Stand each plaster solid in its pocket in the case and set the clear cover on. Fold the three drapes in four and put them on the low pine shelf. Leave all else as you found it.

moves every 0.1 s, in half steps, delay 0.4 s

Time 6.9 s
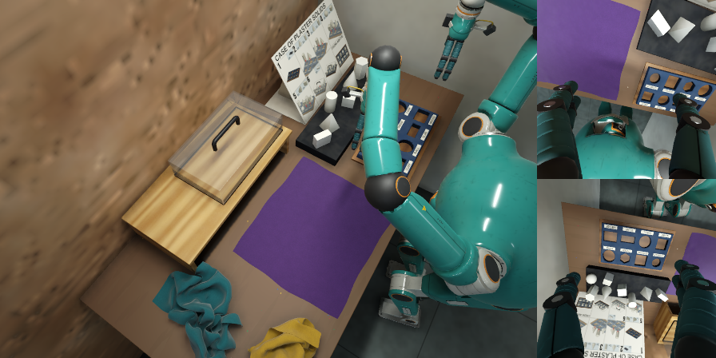C559 R622688468500600500465500406126t500425646i512574647m488574647e686666471 L559706418500600499534501594126t500575645i512426647m488426647e556670346

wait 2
R500502500 L500502500
Re503494507 Le497494498
Re506488509 Le496488495
Re506484509 Le496484495
Re506484509 Le496484495
Re508480510 L499502502e496480495
R500502500e510476511 Le494478494
Re510474511 Le494476494
Re510472511 L498504499e497474493
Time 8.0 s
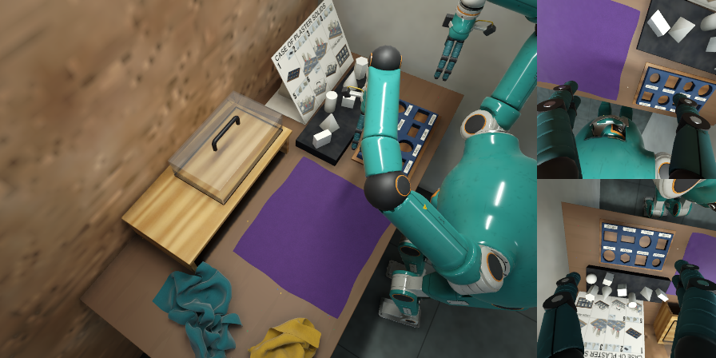C559 R622688468500600500465500406126t500425646i512574647m488574647e688664473 L559706417500600499534501594126t500575645i512426647m488426647e556668346

R498502499e511470509 Le497472493
Re511468509 Le499472494
Re510466511 L499502502e502472497
Re510464511 Le504472498
Re510462511 Le507470497
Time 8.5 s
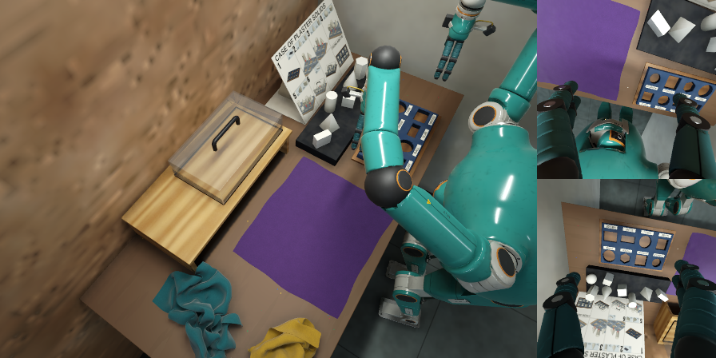C559 R622688469500600500465500406126t500425646i512574647m488574647e690658475 L559706418500600499534501594126t500575645i512426647m488426647e555661344

R501500498e509462512 L500500500e509468496
Re507462511 Le513468498
Re506464513 Le515470498
R500500500e504470512 Le517476499
R500498500e504476509 L500498500e516480501
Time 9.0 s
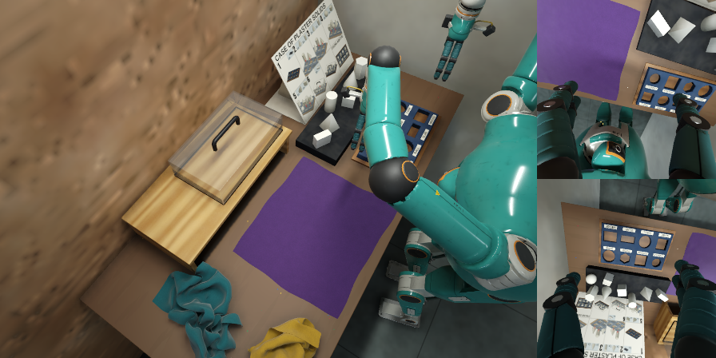C559 R621688469501600500465500406126t500425646i512574647m488574647e693648478 L559706418500600499534501594126t500575645i512426647m488426647e555653343

Re503484507 Le514486499
R501498498e504488505 Le514488499
R501496498e505490503 L500496500
Re504492500
R500498500499500502500
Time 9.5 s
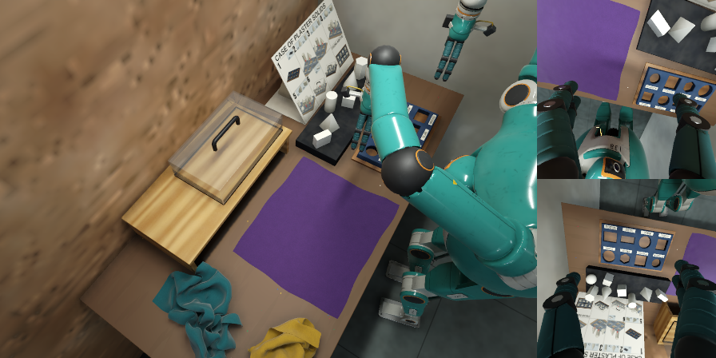C559 R622688469501600500465500406126t500425646i512574647m488574647e694639481 L559706417500600499534501594126t500575645i512426647m488426647e560646343

hold
hold
hold
hold
B498500500
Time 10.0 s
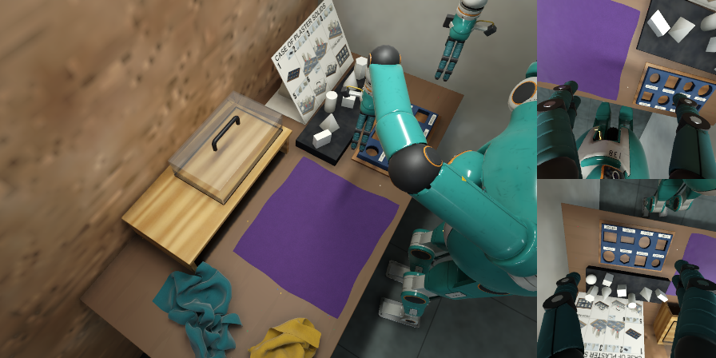C559 R622688468501600500465500406126t500425646i512574647m488574647e695636482 L559706417500600499534501594126t500575645i512426647m488426647e562644343

B489500500
L503498499 B477500500
B472500500
B479500500
hold
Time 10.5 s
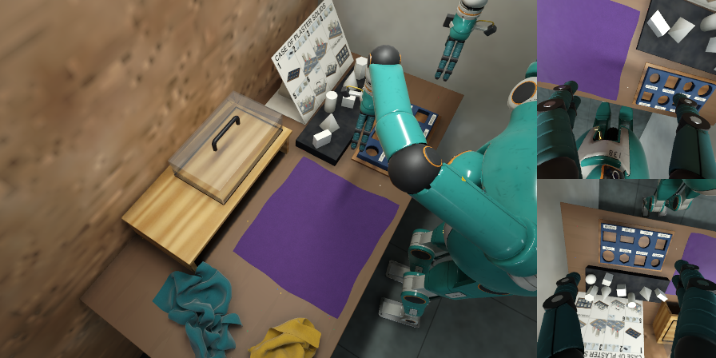C559 R622688468500600500465500406126t500425646i512574647m488574647e695637482 L559706417500600499534501594126t500575645i512426647m488426647e562644343

hold
R485504505
hold
hold
hold
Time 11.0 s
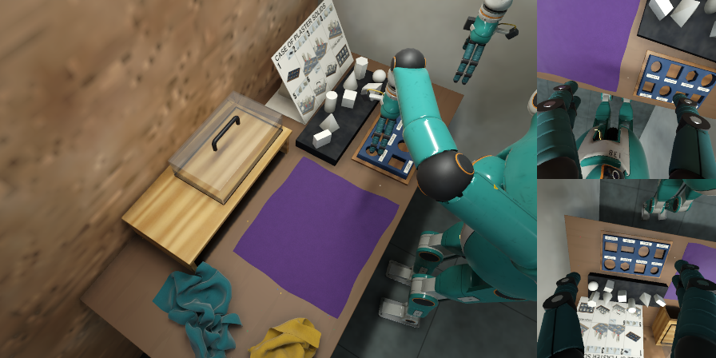C559 R634687464499600500465500406126t500425646i512574647m488574647e705637478 L571705413499600500534501594126t500575645i512426647m488426647e572643339

hold
hold
hold
hold
R500500500 L501500498
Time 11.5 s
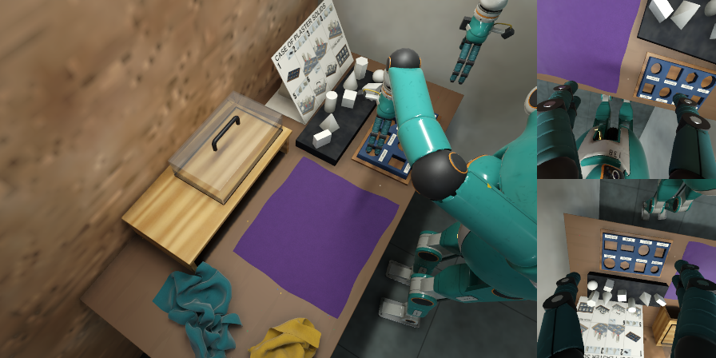C559 R632687465500600500465500406126t500425646i512574647m488574647e704637479 L569705414500600500534501594126t500575645i512426647m488426647e571643339

R495500504499498502500
R488500512495496504500
R480498521490494508500
R472500530487490513500
R465502537486486515500e492542532
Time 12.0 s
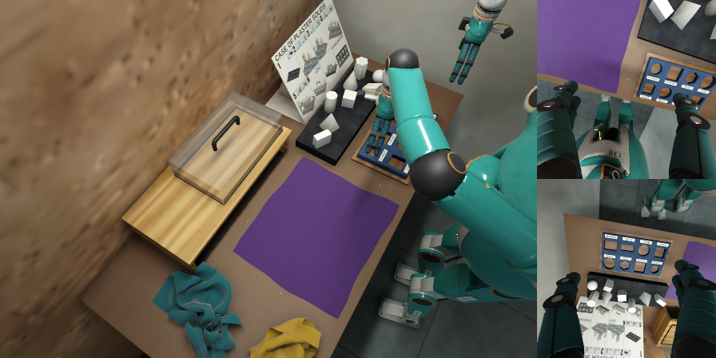C559 R631688465500600500465500406126t500425646i512574647m488574647e704637479 L569706414500600499534501594126t500575645i512426647m488426647e571644339

R458506545483484516500e483550539
R449514553481480519500e476554539
R440524555483476520500e466560540
R431536554486474519500e454562540
R425546553486472519500
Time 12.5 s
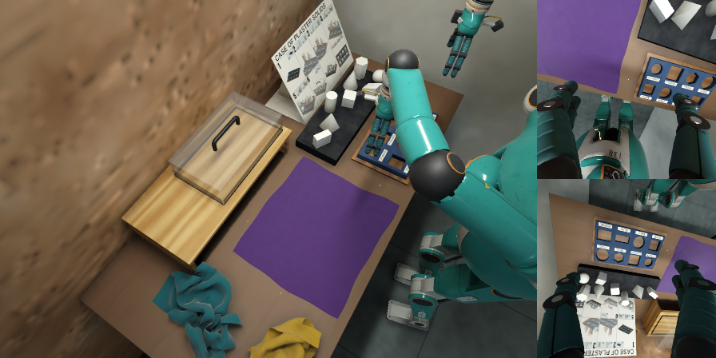C559 R625688471491599490473488404126t500425646i512574647m488574647e703644485 L569706414500600499534501594126t500575645i512426647m488426647e571644339

R418556546490468517500e429560531
R411570537493466515500e417556524
R404574526498462515500e408552516
R404578514503460511500e398540505 L500500500
R404578504509458508500e393530495
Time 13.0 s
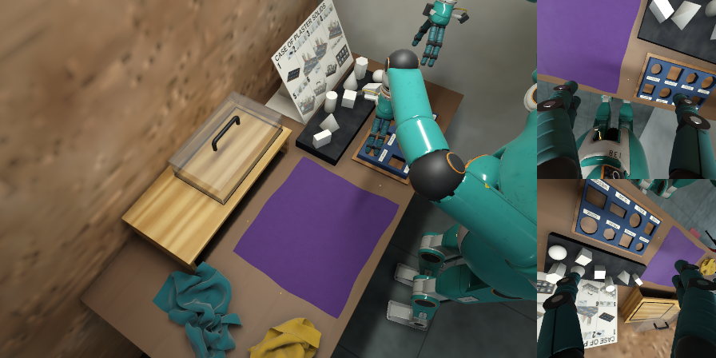C559 R607696486479593469500469405126t500425646i512574647m488574647e691661496 L569706414500600499534501594126t500575645i512426647m488426647e571643339

R406572496515456509500e392520485
R410570489519454507500e393514476
R417552489523454505500e398500468
R426544490525456501500e403492459
R431528493528458501500e412486455
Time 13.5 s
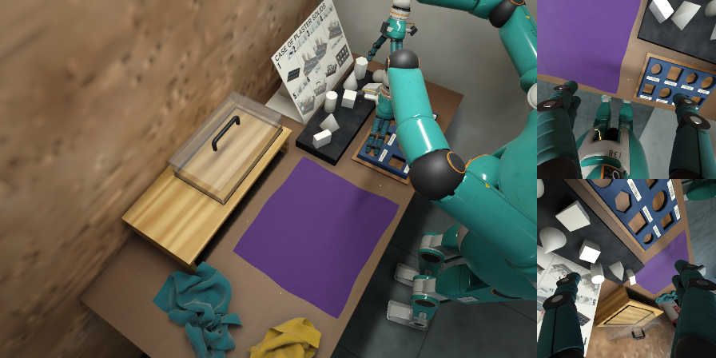C559 R582716492483590460538469413126t500425646i512574647m488574647e664673499 L569706414500600499534501594126t500575645i512426647m488426647e571643339

R439512495529460502500e425480454
R447508498528464501500e434482455
R452492501527468502500e447478456
R464492501523474500500e458482462
R470488503519480500500e468484468
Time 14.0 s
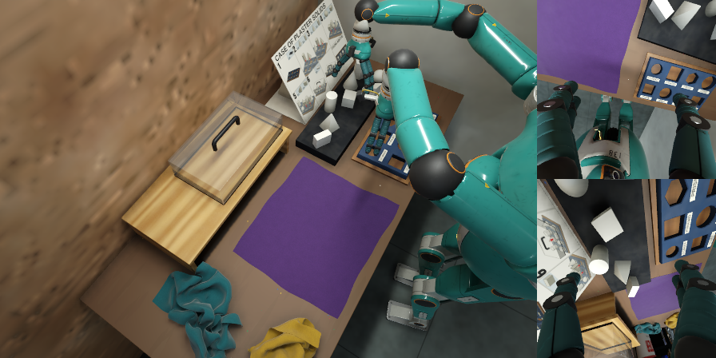C559 R560730490495597474573486433126t500425646i512574647m488574647e636674489 L569706414500600499534501594126t500575645i512426647m488426647e571643339

R480492502514486499500
R487492502510492499500
hold
hold
hold
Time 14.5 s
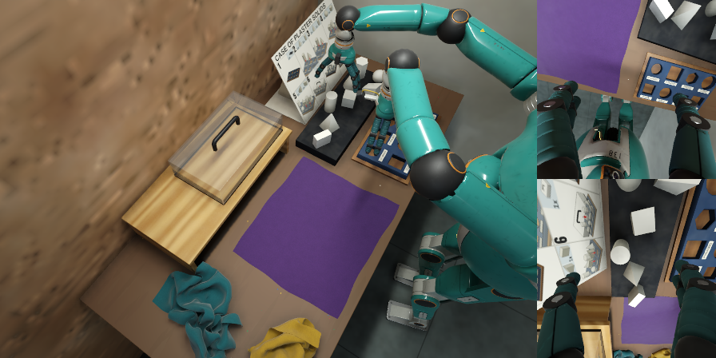C559 R549729491500600496589498455126t500425646i512574647m488574647e622669477 L569706414500600499534501594126t500575645i512426647m488426647e571644339

hold
R500506500t500507500i500494500m500494500 L496500488
R500512500t500512500i500488500m500488500 L491500473
R500518500t500511500i500489500m500489500 L486500458
R500524500t500509499i500490499m500490499 L482500449
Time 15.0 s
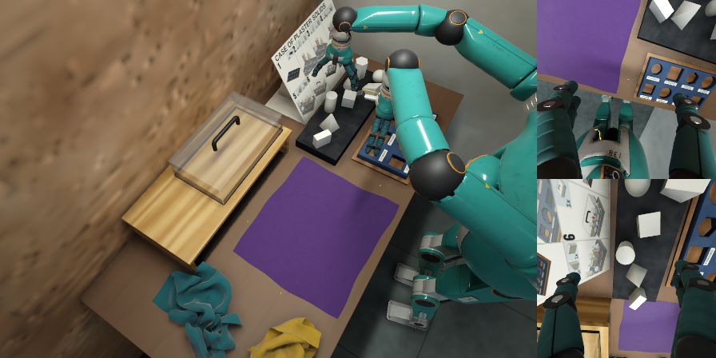C559 R547728491500600500591500458126t500425646i512574647m488574647e620668476 L569706414500600499534501594126t500575645i512426647m488426647e571644339

R500528500t500507500i500489500m500489500 L481500444
R500526500t500506500i500489500m500489500 L479500442
R500526500t500506500i500488500m500488500 L479500442
R501526503t500506500i500489500m500489500 L480500441
R501526503t500507500i500490500m500490500 L482500442
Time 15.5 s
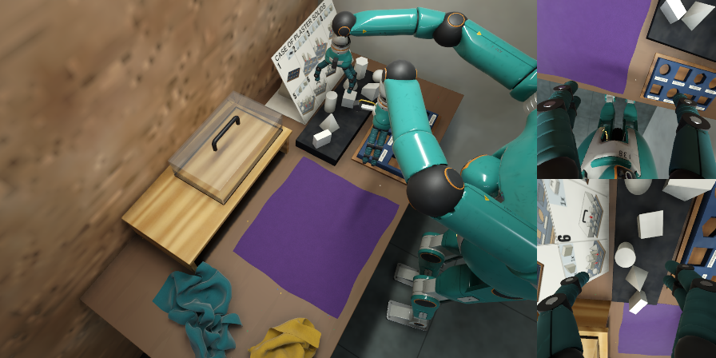C559 R547732491500600500591500458105t500438646i512561647m488561647e620670476 L566706406500600500534500594126t500575645i512426647m488426647e568643331

R499526502t500508500i500495500m500495500 L481500444e499494445
R500528500499500502500t500509500i500496500m500496500 L481500444
R502526501t500509500 L481498444
R501524503t500503500i500494500m500494500 L479500442
R499526502t500499500i500499500m500499500 L479500442
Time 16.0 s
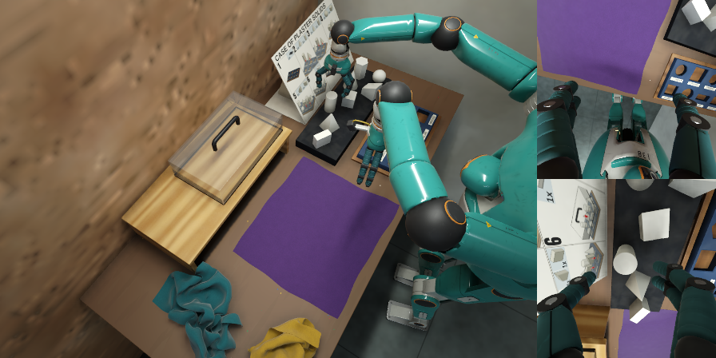C559 R547740492500600500591500458077t500449646i512543647m488543647e620674476 L560706388500600500534500594126t500575645i512426647m488426647e565643315

R500528500t500503500i500498500m500498500 L481502444500498500500
R500526500t500502500i500502500m500502500 L481500444
R500526500 L481500444
R500526500 L481500444
R500520500 L483500455e510500464
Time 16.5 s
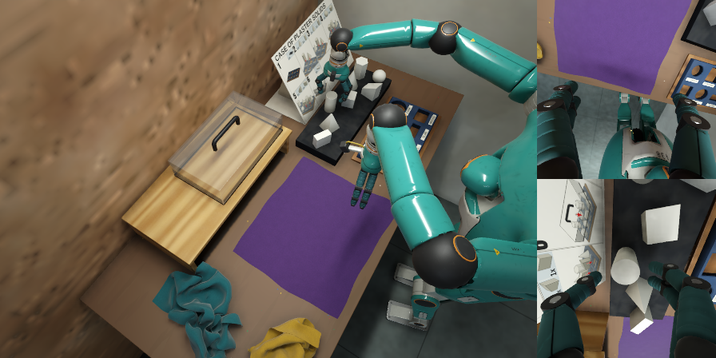C559 R547748492500600500591500458065t500456646i512538647m488538647e619678477 L554706372500600500534500594126t500575645i512426647m488426647e565643299

R499514502 L488500469
L495500485
hold
R500500500
hold
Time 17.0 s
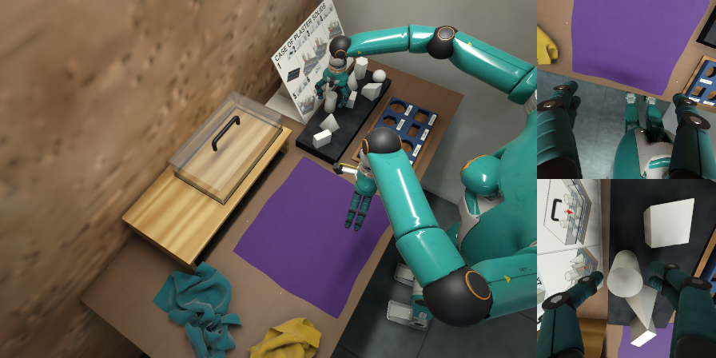C559 R547754492500600500591500458064t500458646i512540647m488540647e619681476 L549706358500600500534500594126t500575645i512426647m488426647e568644286

Rt500504500i500496500m500496500
Rt500505500i500495500m500495500
Ri500495500m500495500
Rt500505500i500495500m500495500
Rt500505500i500495500m500495500
Rt500505500i500495500m500495500
Rt500506500i500495500m500495500
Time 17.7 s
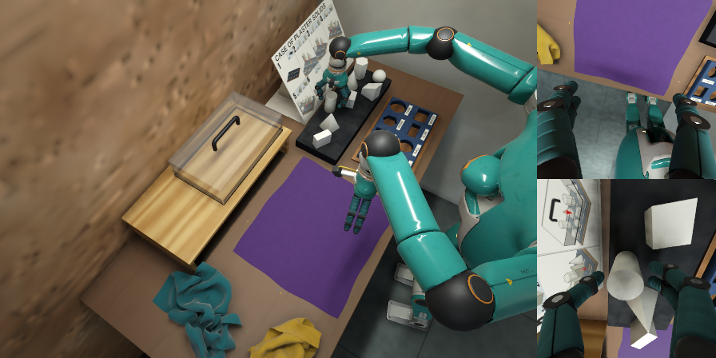C559 R547755492500600500591500458059t500461646i512537647m488537647e619682476 L549706357500600500534500594126t500575645i512426647m488426647e568645284

Rt500506500i500494500m500494500
Rt500506500i500494500m500494500
Rt500501500i500494500m500494500
Ri500494500m500494500
Ri500500499m500494500
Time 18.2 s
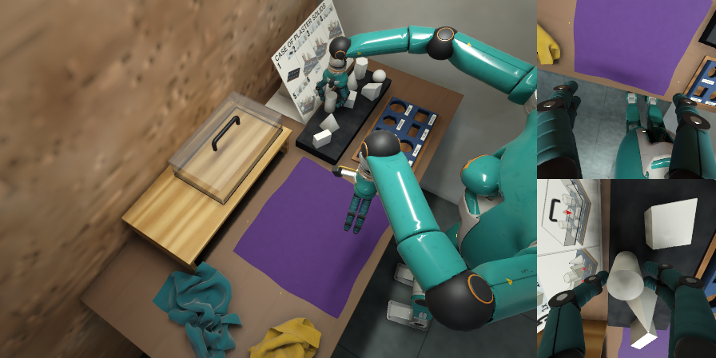C559 R547755492500600500591500458045t500468646i512530647m488530647e619682476 L549706357500600500534500594126t500575645i512426647m488426647e568644284

Rt500503499i500498499m500499499
Rt500509498i500495499m500497499
Rt500513496i500491498m500494497
Rt500511497m500493498
hold
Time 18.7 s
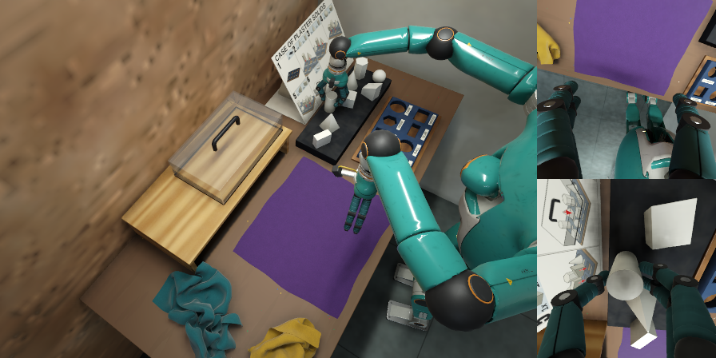C559 R547755492500600500591500458037t500470646i512525647m488523647e619682476 L549706357500600500534500594126t500575645i512426647m488426647e568644284

Rm500492498
Rt500510497i500490497
Rt500511497
hold
R500496500
R500482500t500512497m500492498
R500466500
R504446498m500491498
R509434489t500513496i500489497m500491497
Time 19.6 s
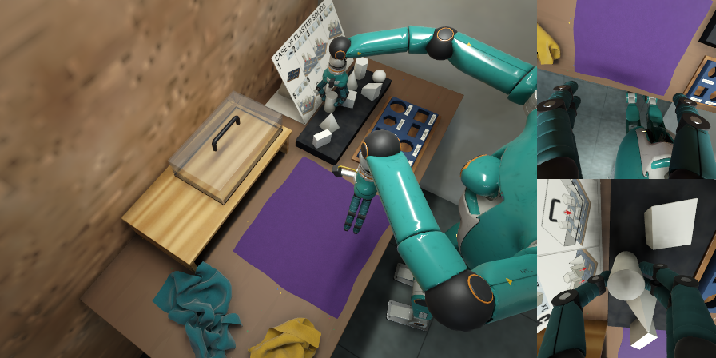C559 R547755492500600500591500458034t500472645i512524647m488523646e619682476 L549706357500600500534500594126t500575645i512426647m488426647e568644284

R520446472500502500500t500514496i500488497m500490497
R534468453500504500500
R545488443498504499500e542466528 L500500500
R546498441498504499500
R545502438498506499500
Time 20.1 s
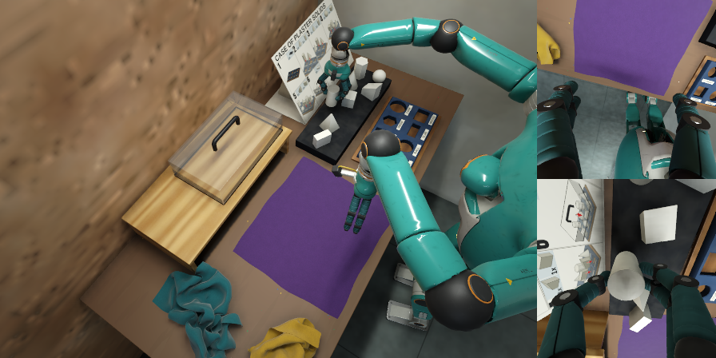C559 R548744491499600500591500458034t500473645i512524647m488522646e621676478 L549706357500600500534500594126t500575645i512426647m488426647e568644284

R547504440
R546502441498504499500
R545500438498504499500
R545500438498504499500
R546502441498504499500
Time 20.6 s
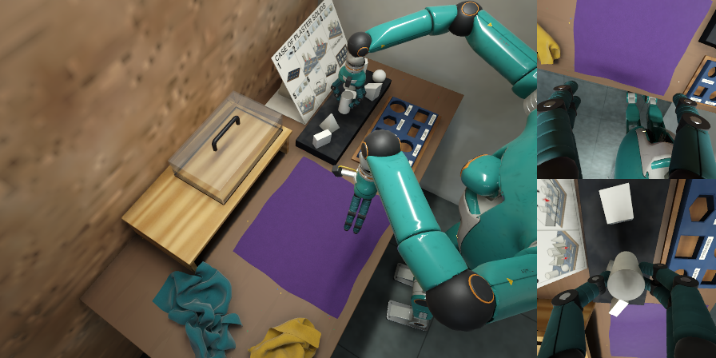C559 R559740476500600500589500454034t500473645i512524647m488522646e631667485 L549706357500600500534500594126t500575645i512426647m488426647e568644284

R546504441499504497500
R546504441499506497500
R544506440498506499500e503488499
R542514444498504499500e498492496
R530538460
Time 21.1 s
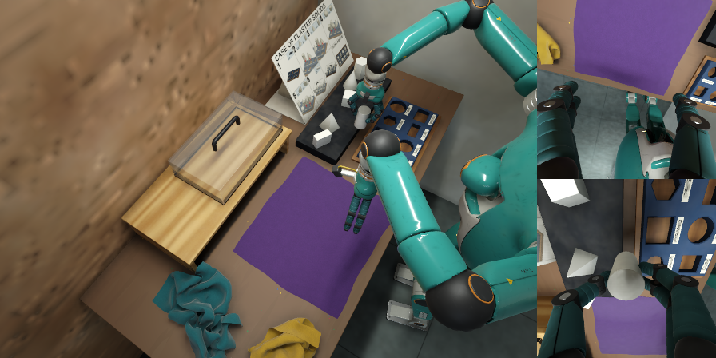C559 R571741459500600500587500450034t500473645i512524647m488522646e638664488 L549706357500600500534500594126t500575645i512426647m488426647e568644284

R516556477
R508556491498500499500
R499538497
R498520499
hold
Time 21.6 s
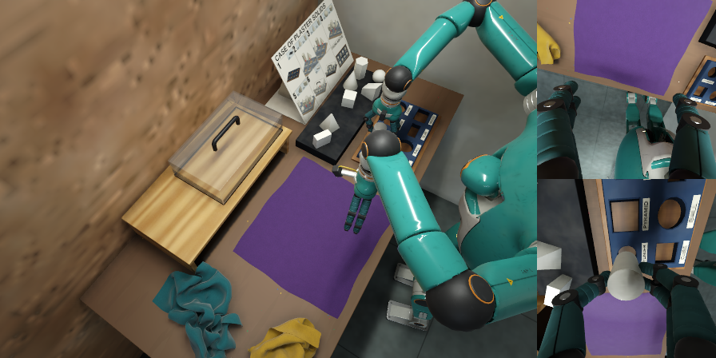C559 R582746445500600500585500447034t500473645i512524647m488522646e638663488 L549706357500600500534500594126t500575645i512426647m488426647e568644284

R502500501
hold
hold
R496502502503500499500
R493506503504500498500
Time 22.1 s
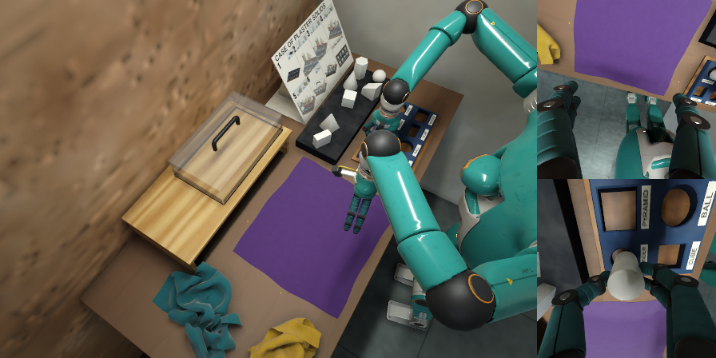C559 R583755443500600499585499447034t500473645i512524647m488522646e635668488 L549706357500600500534500594126t500575645i512426647m488426647e568644284

R493508503504500498500
R494508501
R497508501
R500510500
R500510500
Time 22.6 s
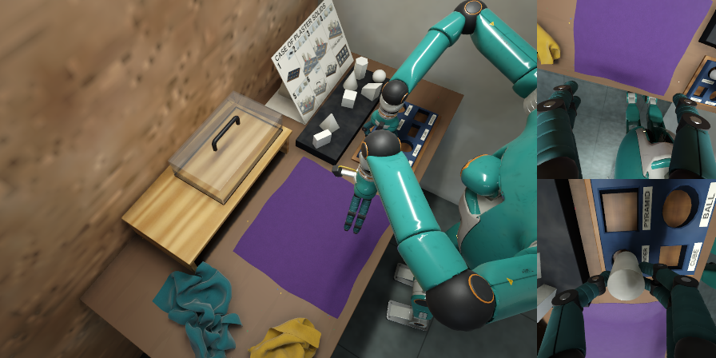C559 R582756444501600501585499447034t500473645i512524647m488522646e634669487 L549706357500600500534500594126t500575645i512426647m488426647e568644284

R500510500
R500510500
R500512500
R500510500
R500510500
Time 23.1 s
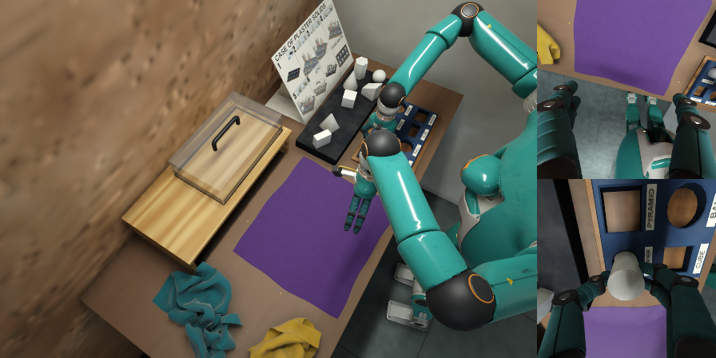C559 R582759444502600502585499447034t500473645i512524647m488522646e633670486 L549706357500600500534500594126t500575645i512426647m488426647e568644284

R500510500
R500510500
hold
R500500500
hold
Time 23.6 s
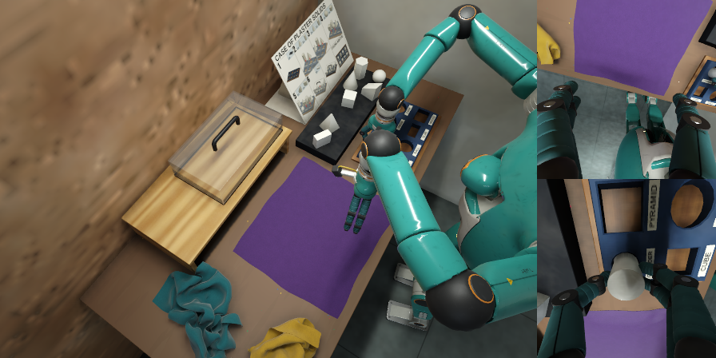C559 R582762444502600502585499447034t500473645i512524647m488522646e632672486 L549706357500600500534500594126t500575645i512426647m488426647e568644284

R500500500
hold
hold
hold
Rt500509498i500492498m500494498
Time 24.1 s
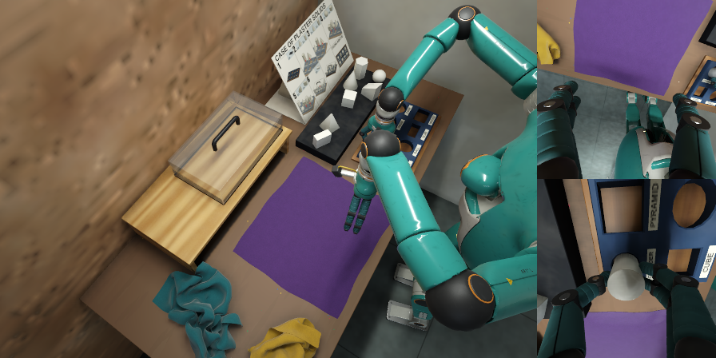C559 R582762444502600502585499447034t500473645i512524647m488522646e632672486 L549706357500600500534500594126t500575645i512426647m488426647e568644284

Rt500502500i500498500m500498500
Rt500499500i500501500m500501500
Rt500498500i500502500m500502500
Rt500497500i500504500m500504500
Rt500495500i500506500m500507500
Rt500491500i500509500m500512500
Rt500494500m500509500
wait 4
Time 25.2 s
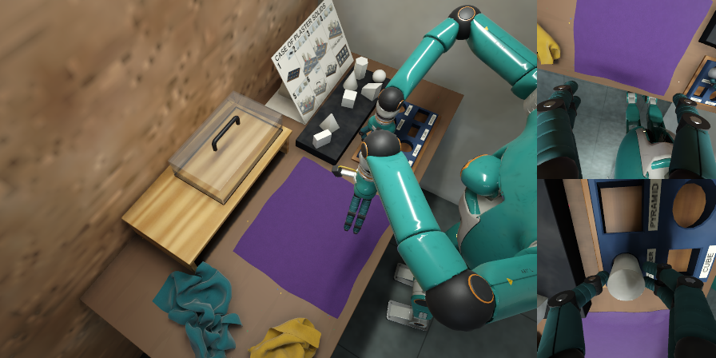C559 R582762444502600502585499447044t500467646i512530647m488528647e632672486 L549706357500600500534500594126t500575645i512426647m488426647e568644284

R500482500
R500462500
R496442502
R490432508501502498500
R467442522500510500500
R446464537500518500500
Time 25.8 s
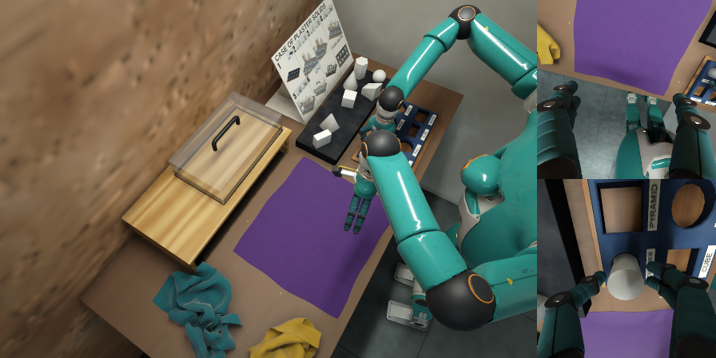C559 R582761444502600502585499447056t500463646i512535647m488535647e633672486 L549706357500600500534500594126t500575645i512426647m488426647e568644284

R437480546500520500500
R433486548500520500500
R433490548499520502500
R434490546501520503500
R431490547501520503500e465504474
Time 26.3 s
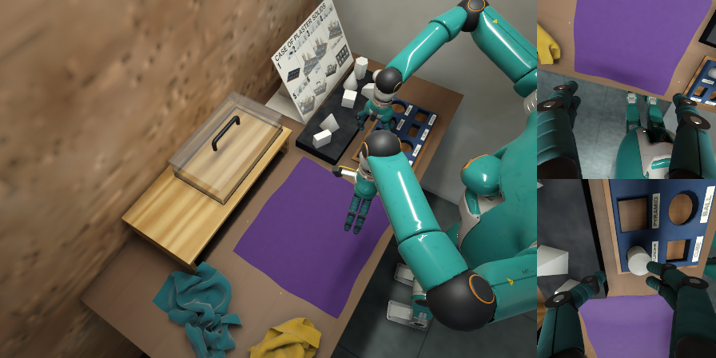C559 R575746449502600501581499441056t500463646i512536647m488535647e634666486 L549706357500600500534500594126t500575645i512426647m488426647e568644284

R431492547501520503500
R435502545501518503500
R445522539500516500500
R465550526502510501500
R486570510502504501500
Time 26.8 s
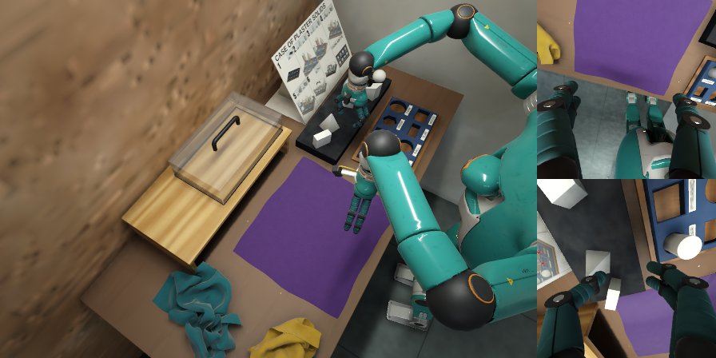C559 R557743462501600500568499426056t500463646i512536647m488535647e626668481 L549706357500600500534500594126t500575645i512426647m488426647e568644284

R499564502
R500546500
R500524500
hold
hold
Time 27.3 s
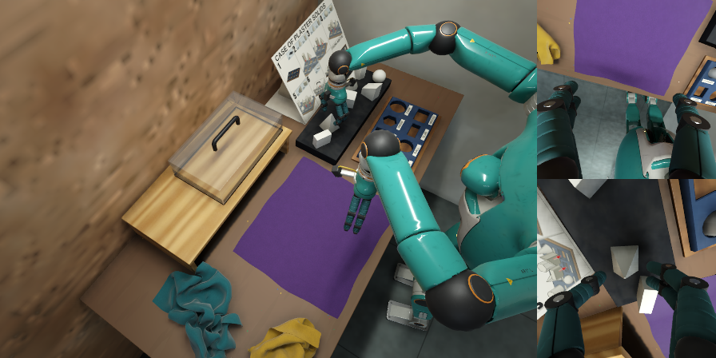C559 R545752470501600500559499419056t500463646i512536647m488535647e617677474 L549706357500600500534500594126t500575645i512426647m488426647e568644284

hold
Rt500505500i500495500m500495500
hold
Rt500505500i500495500m500495500
Rt500505500i500495500m500495500
Rt500505500i500494500m500495500
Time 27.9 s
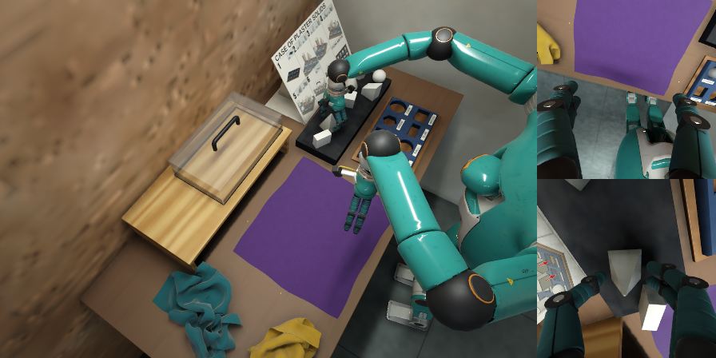C559 R545758470501600500559500419055t500463646i512535647m488535647e616680473 L549706357500600500534500594126t500575645i512426647m488426647e568644284

Rt500506500i500494500m500495500
Rt500506500i500494500m500495500
Rt500506500i500494500m500495500
Rt500506500i500494500m500495500
Rt500500499i500494500m500495500
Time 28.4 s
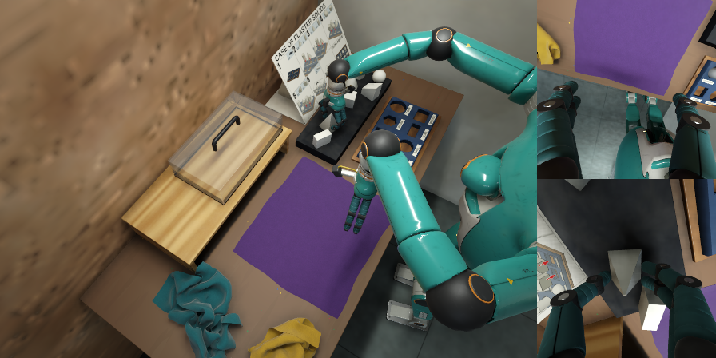C559 R545758470501600500559500419040t500471646i512527647m488528647e616680473 L549706357500600500534500594126t500575645i512426647m488426647e568644284

Rt500499499i500499499m500498500
Rt500506498i500496498m500498499
Rt500511497i500495498m500496498
Rt500514497i500493498m500494498
Rt500512497i500492498m500493498
hold
Rt500510497
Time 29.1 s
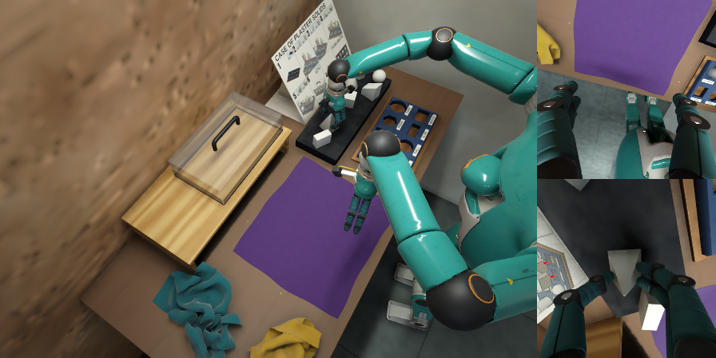C559 R545758470501600500559500419029t500475645i512521647m488522647e616680473 L549706357500600500534500594126t500575645i512426647m488426647e568644284

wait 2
R500486500
R503468499
R513450498499498502500
R528446496500494500500
R549466493500490500500
R566490489500486500500
R573502489498484499500
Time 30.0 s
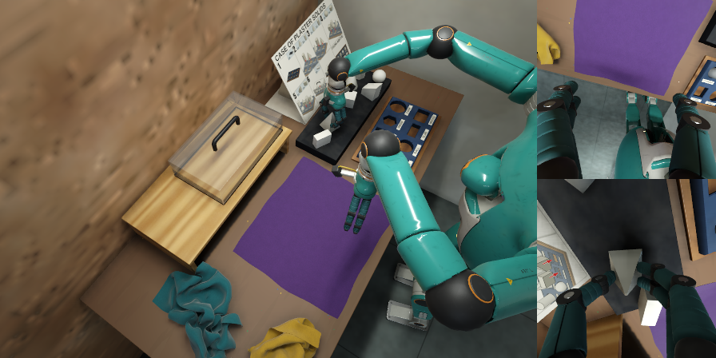C559 R545755470501600500559500419027t500477645i512522647m488522646e617678474 L549706357500600500534500594126t500575645i512426647m488426647e568644284

R571502487498484499500
R571502487501482498500
R571504487501482498500
R571504487498484499500e551482524
R573504489498486499500
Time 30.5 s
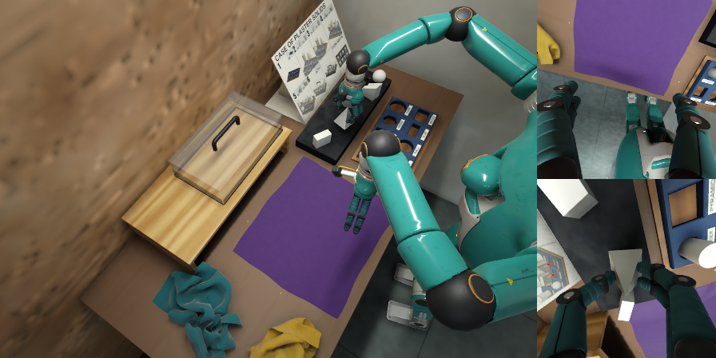C559 R559748468500600500567500426027t500477645i512522647m488522646e629670484 L549706357500600500534500594126t500575645i512426647m488426647e568644284

R572502486498484499500
R571506487500484500500
R558522489500486500500
R543538491499490497500
R524542496
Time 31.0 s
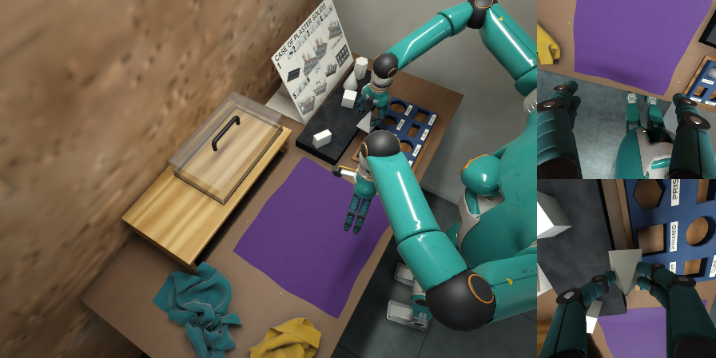C559 R579749464500600501578500437027t500477645i512522647m488522646e644666491 L549706357500600500534500594126t500575645i512426647m488426647e568644284

R507534500
R500520500
hold
hold
hold
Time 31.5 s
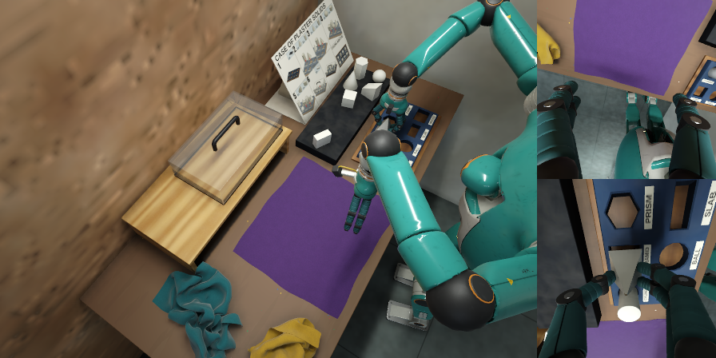C559 R593756462501600501584500446027t500477645i512522647m488522646e652668495 L549706357500600500534500594126t500575645i512426647m488426647e568644284

R500502500
R497506501500498500500
R497510501
R500510500
R500510500
R500510500
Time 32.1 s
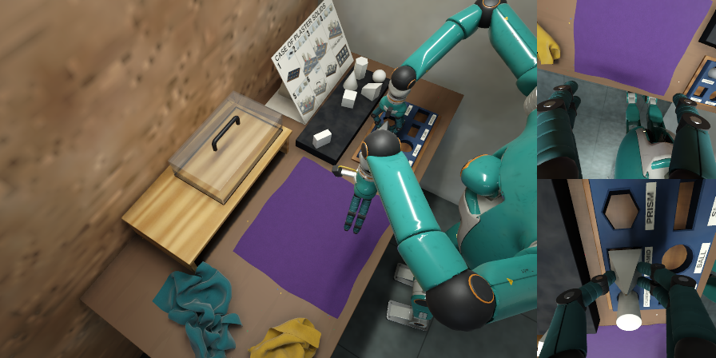C559 R593759462501600501584499446027t500477645i512522647m488522646e651669495 L549706357500600500534500594126t500575645i512426647m488426647e568644284

R500510500
R500512500
R500512500
R500510500
R500510500
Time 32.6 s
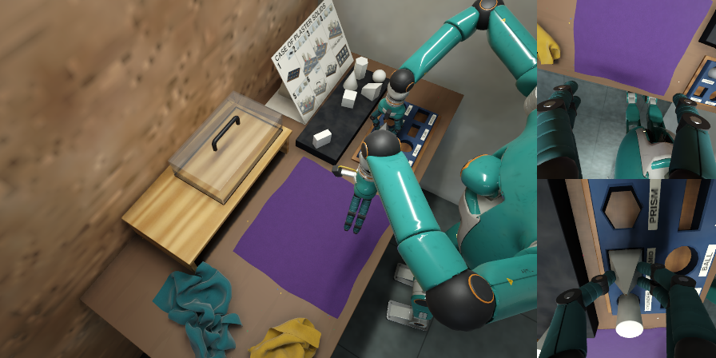C559 R593762462501600501584499446027t500477645i512522647m488522646e650671495 L549706357500600500534500594126t500575645i512426647m488426647e568644284

R500510500
R500508500
R500500500
hold
R500500500
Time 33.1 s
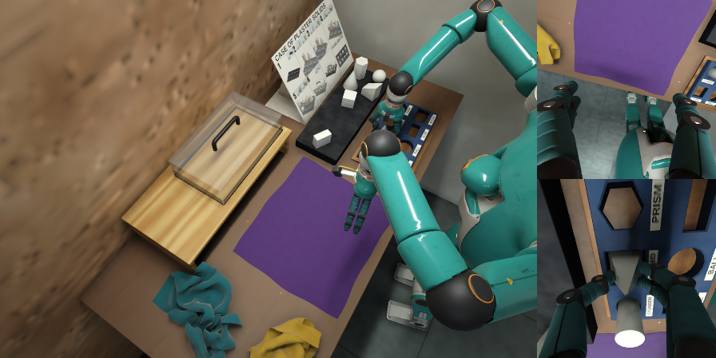C559 R593765462501600501584500446027t500477645i512522647m488522646e649672495 L549706357500600500534500594126t500575645i512426647m488426647e568644284

hold
hold
hold
Rt500507498i500493498m500494498
Rt500503499i500498499m500498499
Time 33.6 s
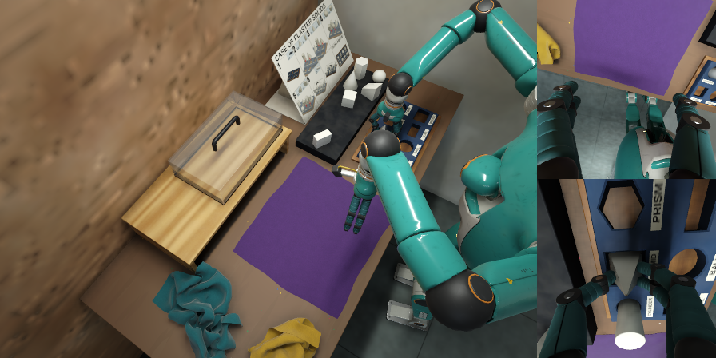C559 R593766462501600501584500446027t500477645i512522647m488522646e649673495 L549706357500600500534500594126t500575645i512426647m488426647e568644284

Rt500499500i500501500m500501500
Rt500498500i500502500m500502500
Rt500497500i500503500m500503500
Rt500496500i500504500m500504500
Rt500489500i500511500m500511500
Ri500510500
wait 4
